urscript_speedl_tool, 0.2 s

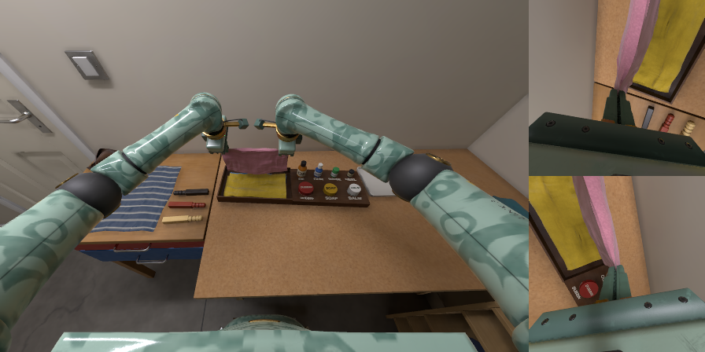R 70 410 485, 2 90 43, 3 -43 90, 2. L -141 411 495, 2 91 42, -5 43 -90, 2. Base. Head 0 49. Camera 593, 0 75 66, 100 0 0

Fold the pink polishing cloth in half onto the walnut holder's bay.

speedl(in_tool([0.000, 0.138, 0.076, -0.30, -0.04, -0.01]), a=5) # right
rq_move(248) # right
speedl(in_tool([-0.004, -0.137, 0.072, 0.31, 0.02, -0.01]), a=5) # left
rq_move(248) # left
set_base([0.000, 0.000, 0.00])
set_head([0.00, 0.00])
